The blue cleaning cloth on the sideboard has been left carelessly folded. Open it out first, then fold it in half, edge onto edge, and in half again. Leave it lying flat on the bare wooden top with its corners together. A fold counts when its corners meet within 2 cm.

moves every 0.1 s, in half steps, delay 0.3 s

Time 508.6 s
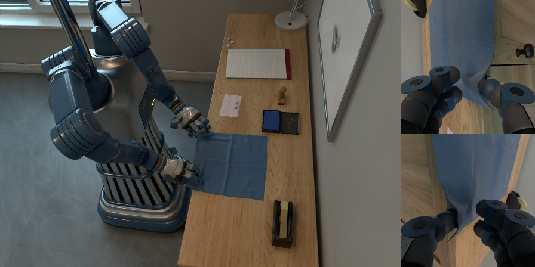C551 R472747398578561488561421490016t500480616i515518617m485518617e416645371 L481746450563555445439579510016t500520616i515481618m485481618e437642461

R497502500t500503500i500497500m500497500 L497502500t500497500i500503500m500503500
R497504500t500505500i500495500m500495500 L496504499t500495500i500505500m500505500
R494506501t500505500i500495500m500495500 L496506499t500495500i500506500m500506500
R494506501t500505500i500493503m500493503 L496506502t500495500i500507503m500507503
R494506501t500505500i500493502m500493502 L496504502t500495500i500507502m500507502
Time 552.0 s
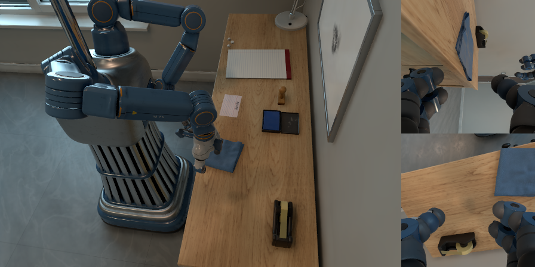C551 R490702389500600500542500591055t500460616i515538617m485538617e418620380 L473744462557518420507402484055t500540616i515462617m485462617e480673533

R530558560
R530560563501500498500
R531560566502500497500e549548515
R531560566
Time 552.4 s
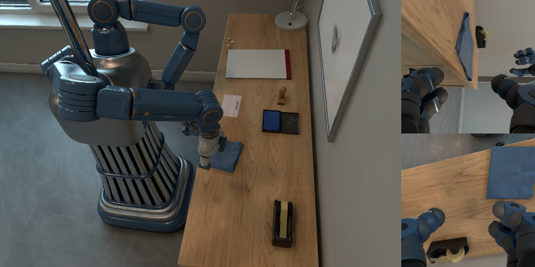C551 R494710398500600501542499591055t500460616i515538617m485538617e423624381 L473744462557518420507402484055t500540616i515462617m485462617e480673533

R531562566503500500500
R529560564503500500500
R527560560
R521556546501500498500
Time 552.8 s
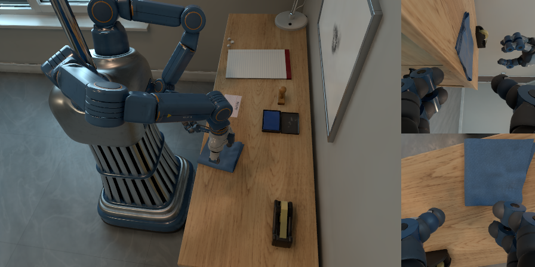C551 R502725414501600503542497591055t500460616i515538617m485538617e437636387 L473744462557518420507402484055t500540616i515462617m485462617e480673533

R512550527
R504546511
R500540503e508532503
R498532499e501526498
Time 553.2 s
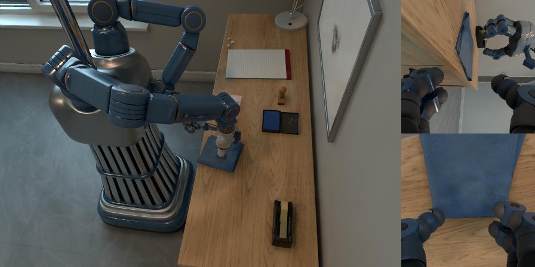C551 R506738424501600504542496591055t500460616i515538617m485538617e445645393 L473744462557518420507402484055t500540616i515462617m485462617e480673533

R498522499
hold
R499502502
hold
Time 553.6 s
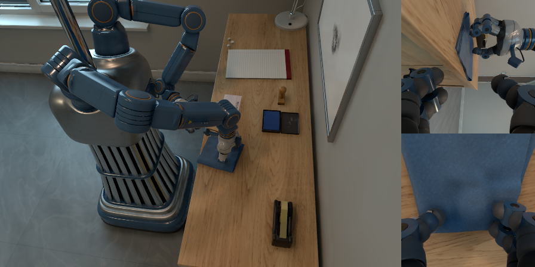C551 R507745424501600504542496591055t500460616i515538617m485538617e446651393 L473744462557518420507402484055t500540616i515462617m485462617e480673533

hold
R500502500497500500500
R500504500493500502500
R500504500
R500502500
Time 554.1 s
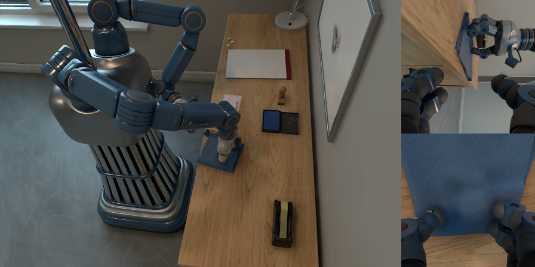C551 R507746424501600503542497591055t500460616i515538617m485538617e447651394 L473744462557518420507402484055t500540616i515462617m485462617e480673533

R501502498
R506500499
R508500499
R511500498
